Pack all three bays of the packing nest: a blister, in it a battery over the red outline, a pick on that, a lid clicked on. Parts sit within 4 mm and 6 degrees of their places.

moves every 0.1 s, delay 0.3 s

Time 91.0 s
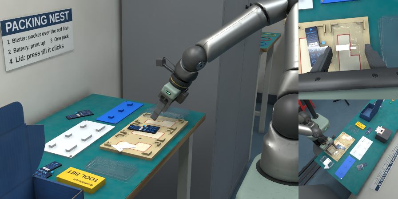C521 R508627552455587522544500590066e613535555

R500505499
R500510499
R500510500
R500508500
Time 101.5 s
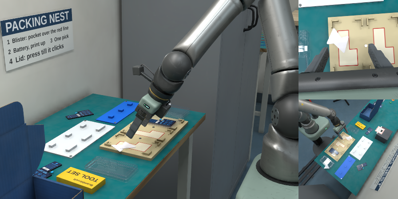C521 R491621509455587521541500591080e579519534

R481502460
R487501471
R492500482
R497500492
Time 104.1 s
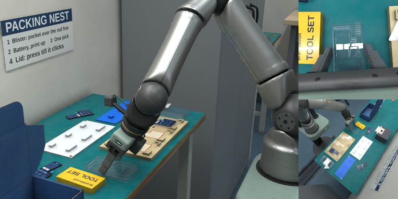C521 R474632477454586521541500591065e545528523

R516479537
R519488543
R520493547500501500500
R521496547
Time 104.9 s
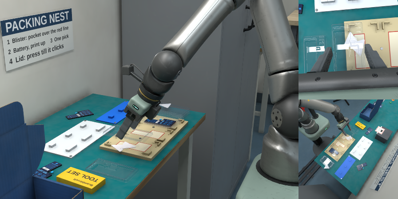C521 R485619503454587521542501591065e576518531

R515512536
R512513527
R507513515e504506509
R503510507
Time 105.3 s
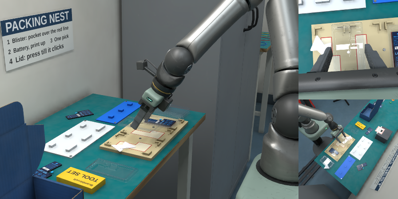C521 R493621521454586521543500590065e590520539

hold
R500501500
hold
hold
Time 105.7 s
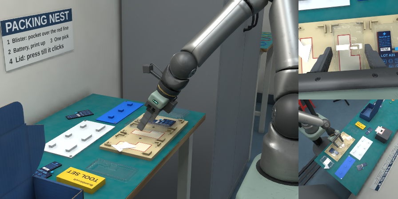C521 R497627531454586521543501590065e593523543

R501505500
R501510500
R500511500
R500508500
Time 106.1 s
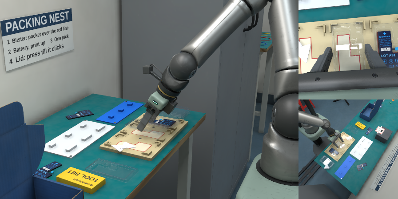C521 R497627531454586522543500590065e593523543

R500504500
R501502500500501500510
hold
R500500500
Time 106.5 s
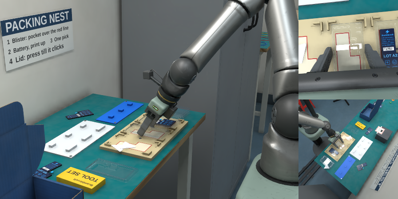C521 R497631531454586521543501590065e590524545

hold
hold
hold
R500492500500499500500
R498483501500498499484
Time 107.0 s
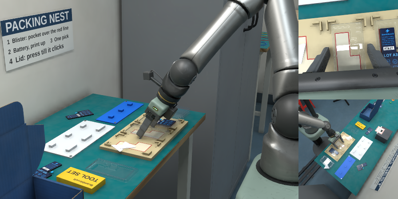C521 R497632531455586522544501590075e590524545

R486478510500493498500
R471478521500488498500
R462485528499483498500e495534540
R457493531499479498500e487546549
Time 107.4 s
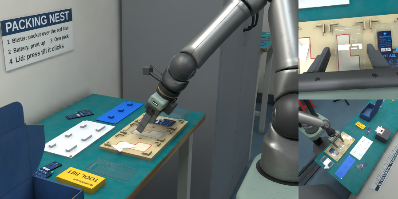C521 R496627532455587521542500591060e592523543

R455500533499477499500e481552546
R455502532500475500500e477555540
R455503532500474501500e473557534
R455503532500475502500e469555526
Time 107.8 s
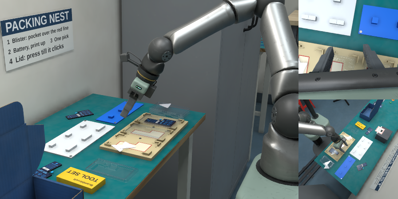C521 R479621544454589507515501599059e590536558

R455503532500476503500
R455503532500478504500e461538505
R459504531500481504500e460523496
R463502527500485505500e462516492
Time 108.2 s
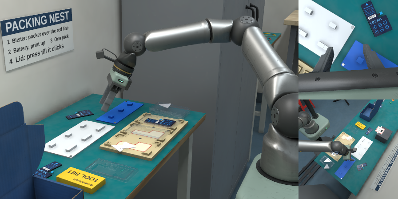C521 R459622558454588488478502597059e578561574

R473500520501491504500e471508491
R484499512501495502500e482501492
R493498506e492497495
hold
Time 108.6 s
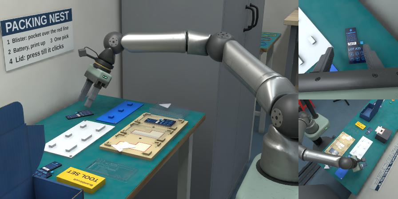C521 R442624570454585474453502588059e560574573

hold
hold
R500507500
R500515500
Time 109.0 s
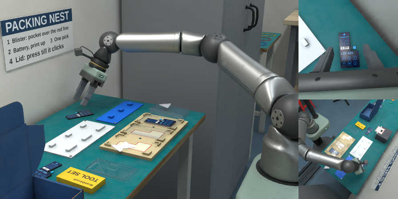C521 R439624572454585473450500587059e555575571

R500519500
R500518500500501501500e501503502
R500515500e501498500
R500510500e499498499
